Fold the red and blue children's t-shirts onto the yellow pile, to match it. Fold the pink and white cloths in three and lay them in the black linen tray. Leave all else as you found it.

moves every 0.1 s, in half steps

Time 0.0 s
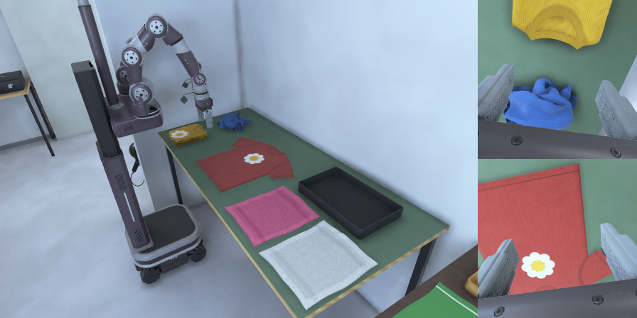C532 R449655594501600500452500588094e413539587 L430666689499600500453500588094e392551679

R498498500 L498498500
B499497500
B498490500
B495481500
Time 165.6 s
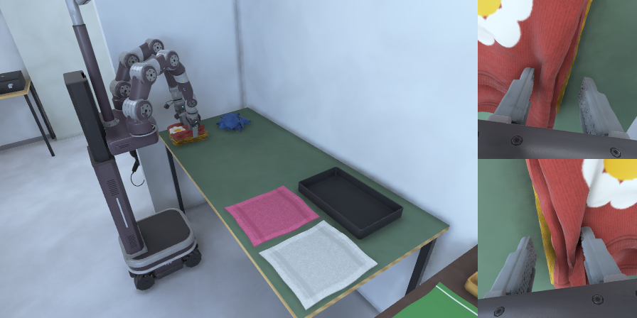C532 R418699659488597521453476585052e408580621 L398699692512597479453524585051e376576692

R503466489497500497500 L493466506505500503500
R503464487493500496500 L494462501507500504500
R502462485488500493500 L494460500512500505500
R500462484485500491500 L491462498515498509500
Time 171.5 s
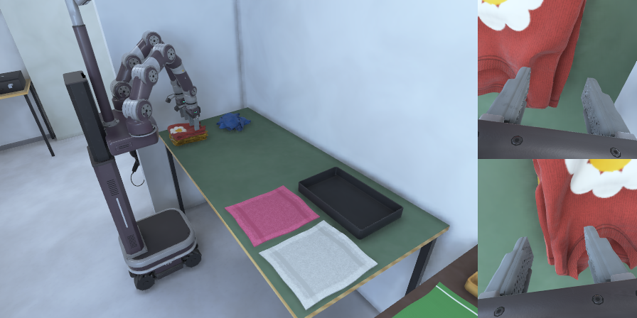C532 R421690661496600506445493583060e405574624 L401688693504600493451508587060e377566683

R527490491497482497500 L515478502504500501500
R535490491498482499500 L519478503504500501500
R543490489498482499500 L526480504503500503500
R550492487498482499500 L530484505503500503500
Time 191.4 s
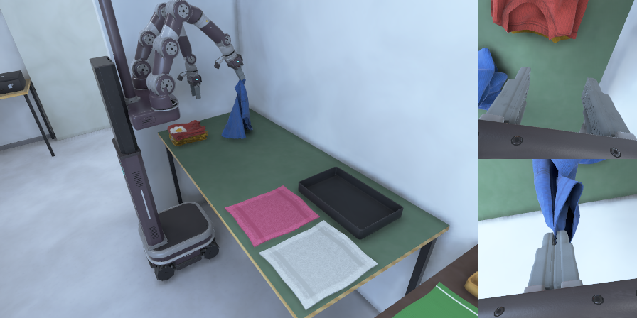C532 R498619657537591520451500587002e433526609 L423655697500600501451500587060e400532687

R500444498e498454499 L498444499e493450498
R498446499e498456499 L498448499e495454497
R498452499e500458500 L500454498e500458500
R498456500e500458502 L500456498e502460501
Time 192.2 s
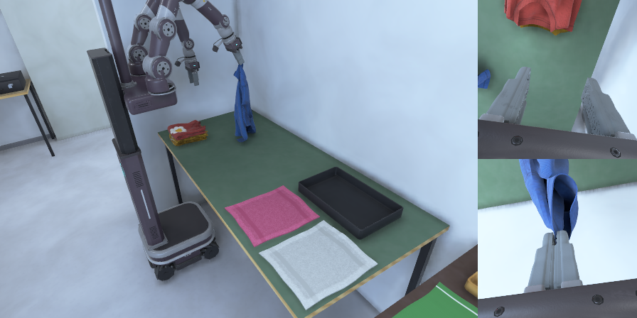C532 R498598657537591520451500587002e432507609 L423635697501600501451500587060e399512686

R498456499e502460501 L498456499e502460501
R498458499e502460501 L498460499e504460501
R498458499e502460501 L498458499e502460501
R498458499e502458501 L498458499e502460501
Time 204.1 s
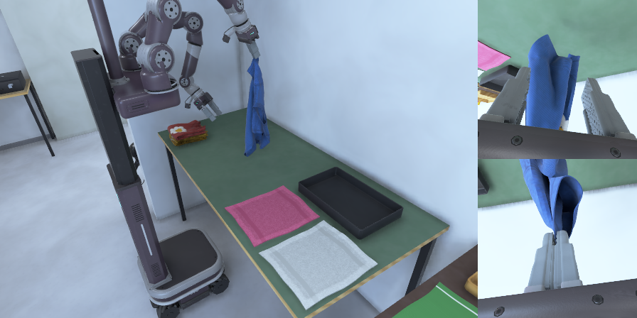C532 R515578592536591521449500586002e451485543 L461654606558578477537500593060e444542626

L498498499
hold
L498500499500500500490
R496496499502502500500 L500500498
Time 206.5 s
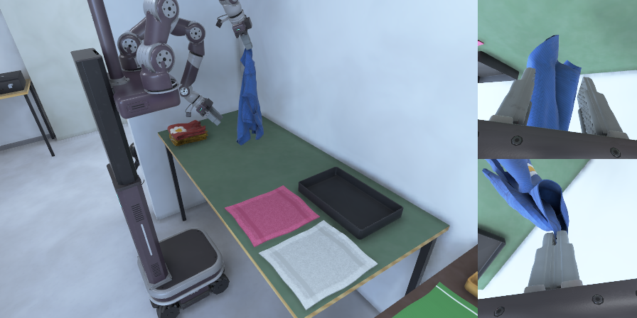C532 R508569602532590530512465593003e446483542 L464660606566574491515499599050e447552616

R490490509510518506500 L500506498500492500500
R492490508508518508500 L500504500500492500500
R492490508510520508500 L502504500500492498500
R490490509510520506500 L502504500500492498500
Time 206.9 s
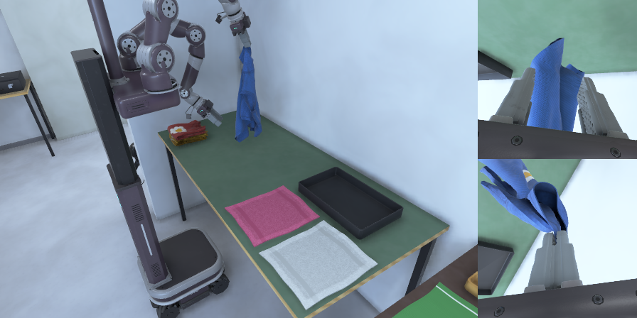C532 R506568604531589532527459587003e446483542 L465662606567574494509500600050e447554613

R490490509510518506500 L502504500500494498500
R490488509510518506500 L501504498500494498500
R490488509510518506500 L500504500500492498500
R490488509510518506500 L500504500500492498500
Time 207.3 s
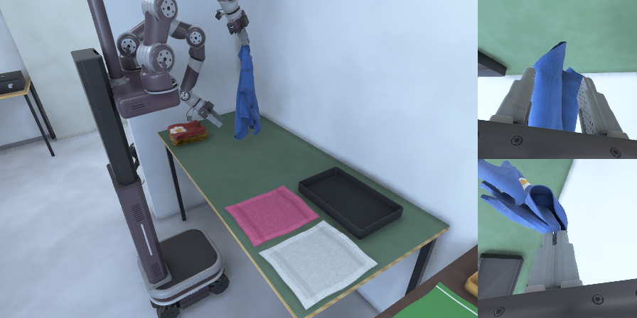C532 R505566606532589534541455579003e444482542 L466663606568573498503500600050e448555610

R490488511510518506500 L502506500501492498500
R490488511510518506500 L501506498501494498500
R490490509510518506500 L500504498500494498500
R490490509510518508500 L502504500500492498500
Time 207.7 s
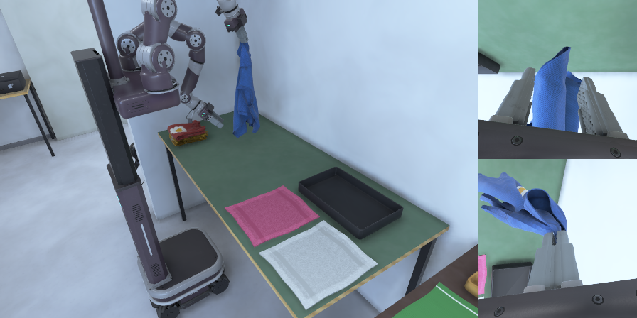C532 R503564608532588536554452569003e443482541 L466664606570572501498500600050e448558607

R490490509510518508500 L502504500500492498500
R492488508510518506500 L500504500500492500500
R492488508510518506500 L500504500500494500500
R490490509510518506500 L502506500500494498500
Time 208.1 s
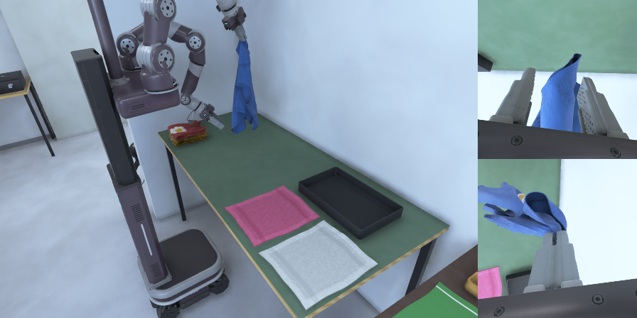C532 R502562610533587538565450558003e442481541 L467666606570571505492500600050e448559604

R490490509510518506500 L502506500500492498500
R492490508510518506500 L500504500500492498500
R491490506507514504500 L500502498
R493494504505510503500 L500500498500496500500
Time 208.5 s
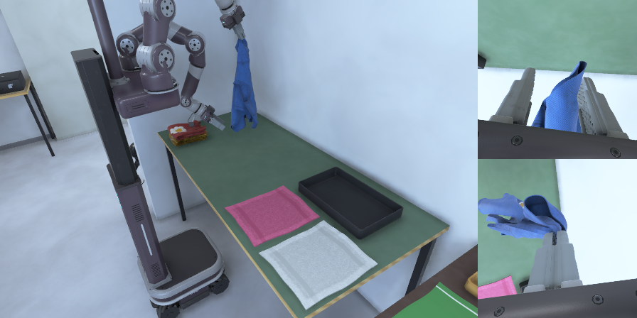C532 R500560612534586539574450545003e441481541 L468667606570571508488501599050e448561601

R496496501 L500500498
R496496501502502500500
hold
R498498499 L498498500
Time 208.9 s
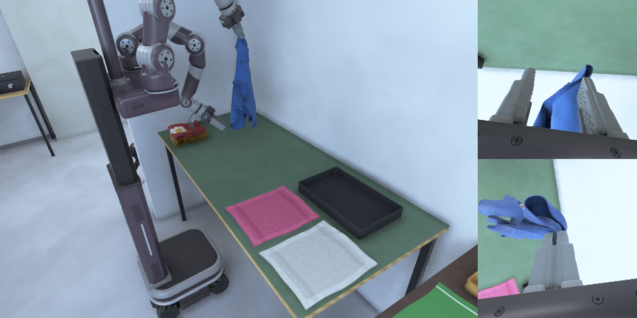C532 R500560613535585540575450543003e441481541 L468667606570571509486501599050e448561600

hold
hold
hold
hold
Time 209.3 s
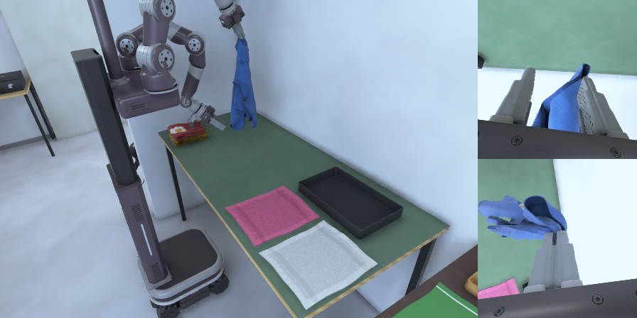C532 R500560613535585540575450543003e441481541 L468667606570571509486501599050e448561601

hold
hold
hold
hold
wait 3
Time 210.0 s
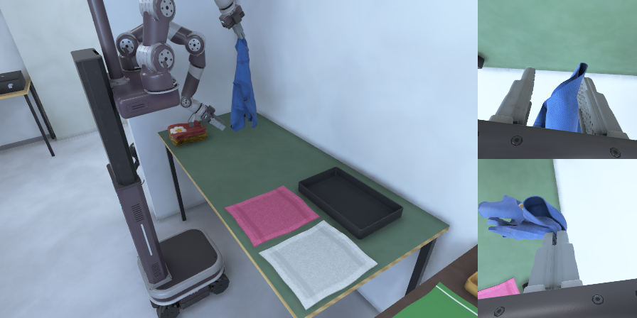C532 R500560613535585540575450543003e441481541 L468667606570571509486501599050e448561601

R496498499498498500500
R496498499498494499500 L496498501500502498500
R498498499495488495500 L495498505501506498500
R498498499490482492500 L496498507502508500500
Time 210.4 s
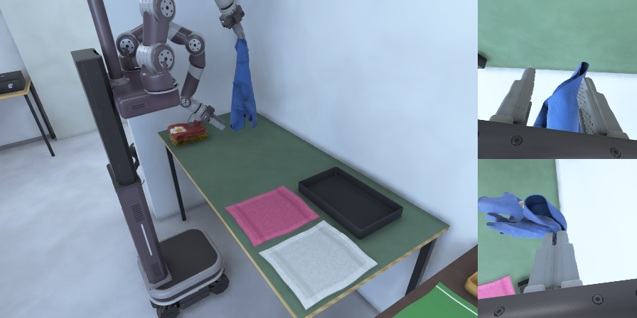C532 R500560612534586539571450550003e441481541 L467667607571570508489500599050e448561602

R498498499487478489500 L496500507500508500500
R498498499487476489500 L496500507500510498500
R498498499487474489500 L494498510500510498500
R498498499485474489500 L494498510500510500500
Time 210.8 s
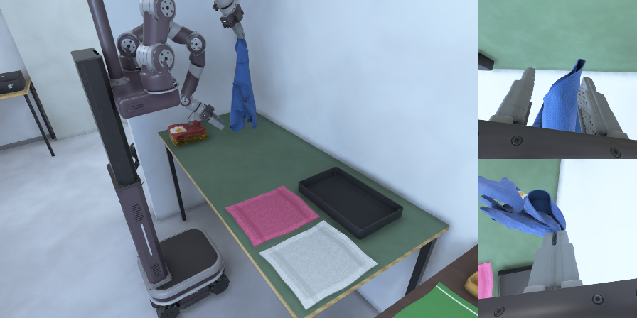C532 R500560612534587536555450567003e441481542 L467667609572570502496500600050e447562609

R498498499485474489500 L496498507500510500500
R498498499487474489500 L496498509500510498500
R498500499486474487500 L496498509500510498500
R498498499484474487500 L496498509500510500500
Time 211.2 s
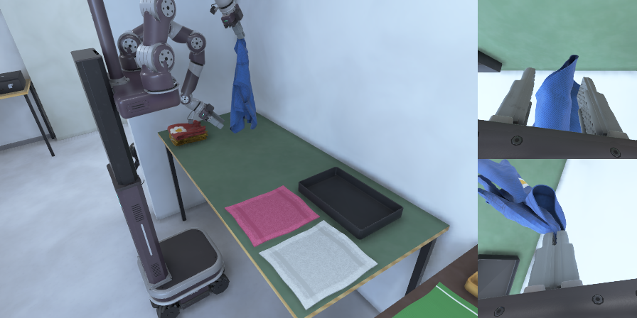C532 R500560612535587533536455581003e441481542 L466667611572569497504501600050e446562617

R497498497485474489500 L496498507502510500500
R499498496487474489500 L496498507502510500500
R499498496487474489500 L498498509500510500500
R498498499485476489500 L498498509500508498500
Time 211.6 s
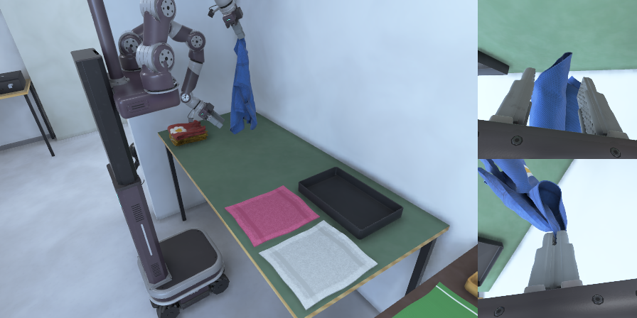C532 R500560612536588531516462591003e441482543 L466667613572569492512500599050e444561624

R498498499485476489500 L498498507500510498500
R498498499485474489500 L498498507500510500500
R500498498487474489500 L498498509500510500500
R499498496487474489500 L498498509500510498500
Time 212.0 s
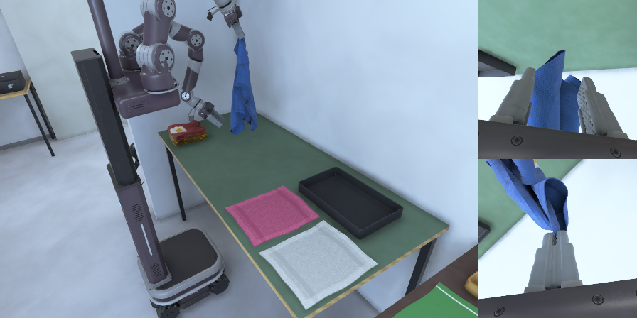C532 R500560612538588528495472596002e441482544 L466667615571569486519500598050e442561630

R499498496485474489500 L498498507500510500500
R499498496484474487500 L498498507502510500500
R498498499486474487500 L498498509502510500500
R498496499487474489500 L500498508500510498500
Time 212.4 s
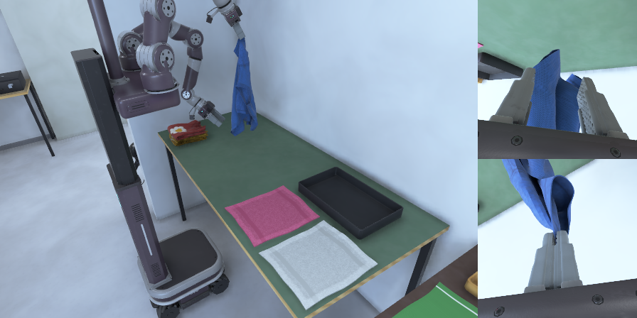C532 R500560612541588526473484595002e441482544 L466667617571568481526500596050e440561635

R500498498485474489500 L500498506500510498500
R500498498485474489500 L498500507500510500500
R499498496487474489500 L500498506500510500500
R499496496487474489500 L500498506500510500500
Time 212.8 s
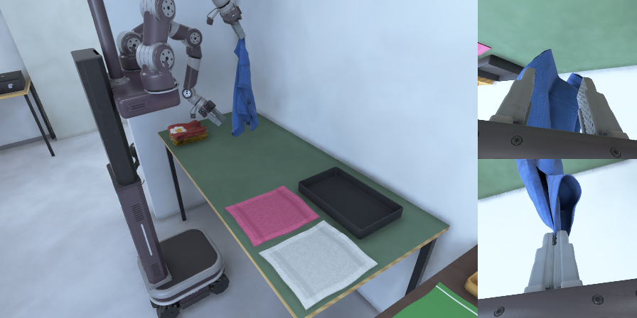C532 R501560612543587525454497589002e440482545 L466667618569568475534500594050e438560640

R497498497487474489500 L500498506500510500500
R498498499489472490500 L500498506500510498500
R498498499490472492500 L501498506500510498500
R498498499490472492500 L500498506500510500500
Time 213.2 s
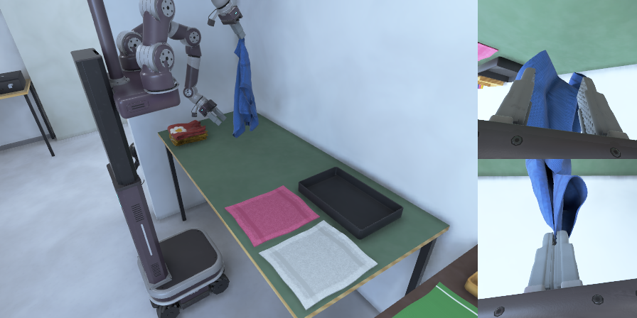C532 R501560612543586527437508577002e440482544 L466667620568567470541500591050e436560644

R500498498491472490500 L500498506500510500500
R500498498491472490500 L501500506500510498500
R498496499490472492500 L501500506500510498500
R498496499490472492500 L501498506500510500500
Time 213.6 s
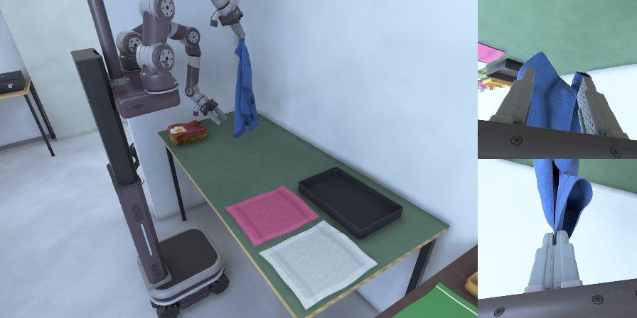C532 R501560612543585530423518560002e440481543 L467667622566567464548500588050e434560647

R498498499489472490500 L502498508500510500500
R498498499489470490500 L502498508500512500500
R498498499490470492500 L501498506500512500500
R498498499492472492500 L501498506500510498500
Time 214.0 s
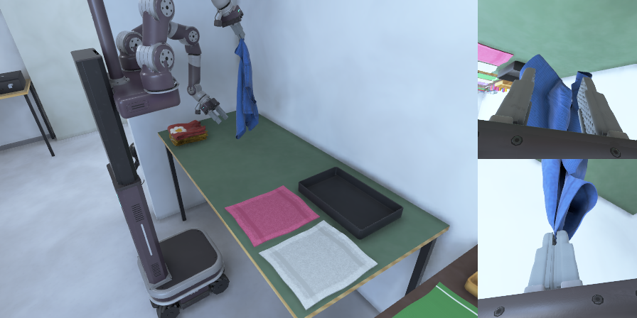C532 R501560613542585532413528540002e440481543 L468667624563566459555500583050e433560650

R498498499492472492500 L504500507500510498500
R497498497489472490500 L504500507500510500500
R497498497489472490500 L503500505500510500500
R498498499490472492500 L503498505500510498500
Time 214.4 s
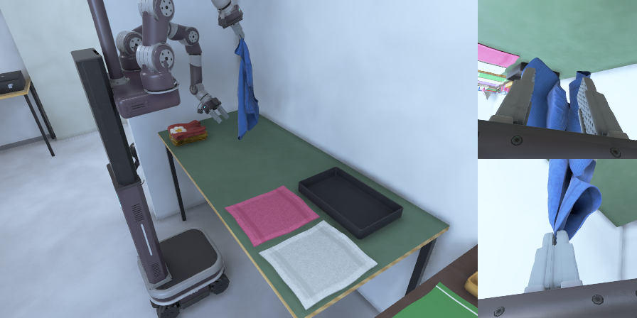C532 R500560613541584535409537518002e440481542 L469668625560565454561500579050e433560652

R498498499490472492500 L501498506500510498500
R498498499489470490500 L504498507500510500500
R498498499489470490500 L504500507500510500500
R497498497492472492500 L504500507500510500500
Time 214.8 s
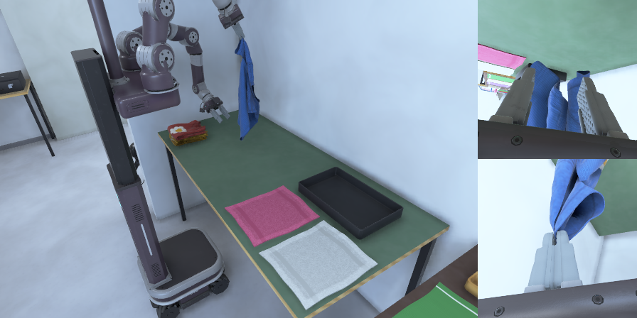C532 R500560613539585537410543495002e440481541 L470668627556565449567500574050e432561653

R497498497492472492500 L506498507500512498500
R497498497489472490500 L503498505500512498500
R498498499489472490500 L506500507500510500500
R498498499490472492500 L506500507500510500500
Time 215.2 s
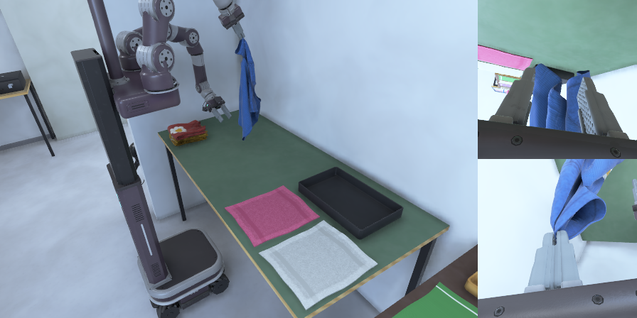C532 R500560613536585538417548472002e440481541 L471668629552564444573500568050e432562654

R498498499492474492500 L503500505500510500500
R497498497494478493500 L503498505500508500500
R497498497495484495500 L503498503
R497498497497490497500 L500498500500502498500
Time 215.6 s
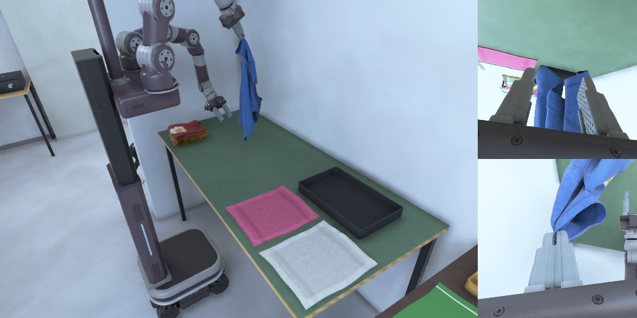C532 R500560613534585540424550458002e441481541 L472668631549564441577500564050e432563655

hold
hold
hold
hold
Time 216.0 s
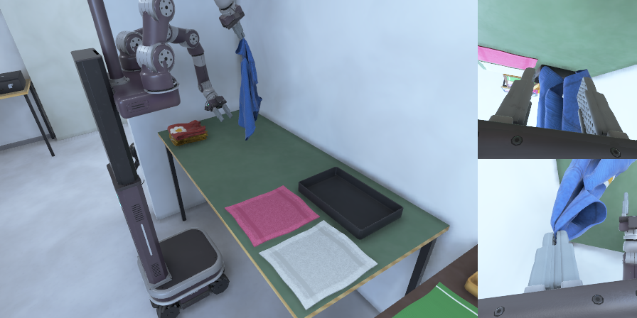C532 R500560613534585540425550458002e441481541 L472668631550564441577500564050e432563655

hold
R499498496
hold
hold
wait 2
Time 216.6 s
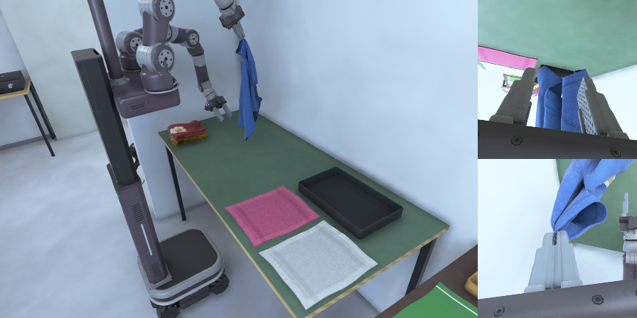C532 R500560613534585540425550458002e441481541 L472668631550564441577500564050e432563655

hold
hold
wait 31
R497496497498498499500 L500498498500502500500
R493496496496496499500 L500498500500504500500
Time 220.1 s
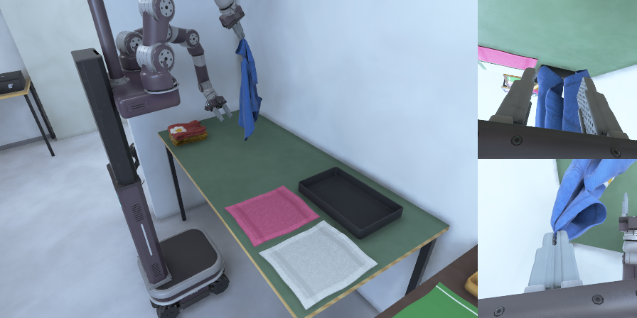C532 R500560613534585539425550457002e441481541 L472668631549564441577500564050e432564655

R488494495495492497500 L499496502500506502500
R486494495493488496500 L497496505502510501500
R484492494491484496500 L499494504502512500500
R482492492491484496500 L499494504500514500500
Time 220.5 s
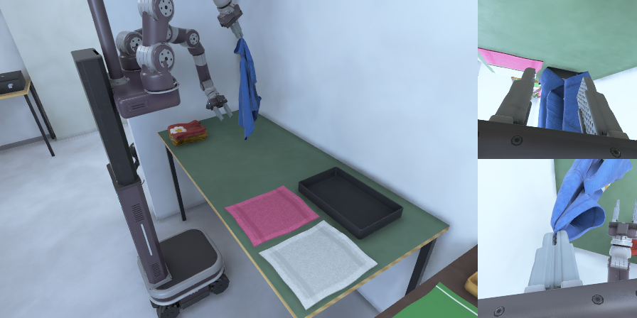C532 R497559612533586538430549448002e439480540 L472667632545564438581499558050e432563655

R480492493490484494500 L499494504500516502500
R480492493490482494500 L500494506502516501500
R480492493488482495500 L500494506502514500500
R482490492488482495500 L497494505500514500500
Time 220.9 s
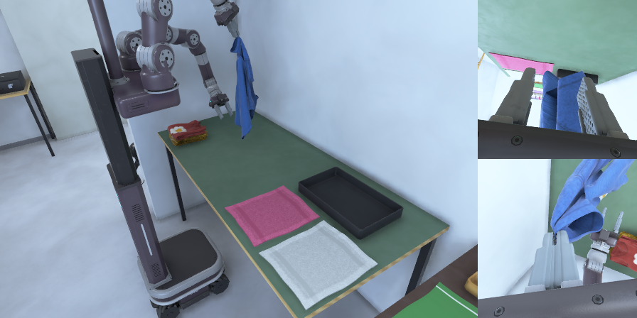C532 R493557611532588535440548436002e437480539 L472667633537565433588500548050e433564655

R482490492490482494500 L500494506500514500500
R480492493491484496500 L500494506502514501500
R480494493489484497500 L500494506502514501500
R482492492490482494500 L498494507502514500500
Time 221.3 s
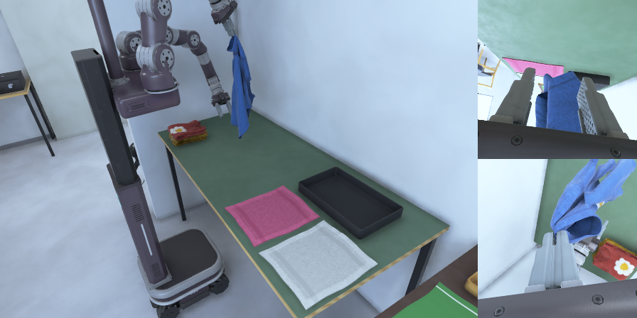C532 R489556610531589532451544425002e435479538 L472666635529566430592500539050e433565655

R482492492490482494500 L498494507502516500500
R480490493490484494500 L500494506500516502500
R480490493488484495500 L499494504500514502500
R482492492488482495500 L500494506502514500500
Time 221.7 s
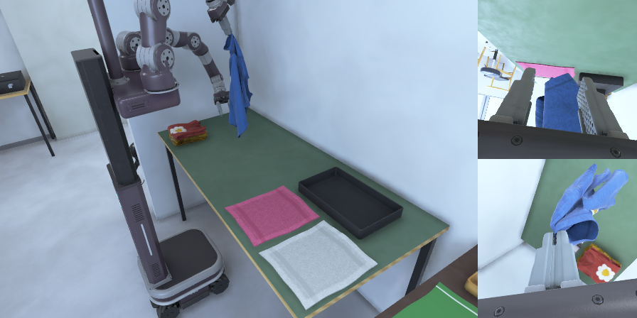C532 R485554609532590529463540416002e433478536 L472665637521566428596500528050e434567655

R482492494490482494500 L498494507502514500500
R482492494491484496500 L500494506502514500500
R482492492491486496500 L499494504500512502500
R486492493493486496500 L497494505500512502500
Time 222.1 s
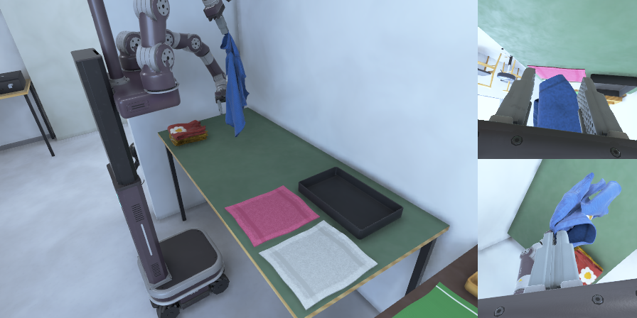C532 R482553608531591526475534409002e432478535 L472664639513567427598500518050e434569654

R490494494495490497500
R493496496496494499500 L500496500500504500500
hold
hold
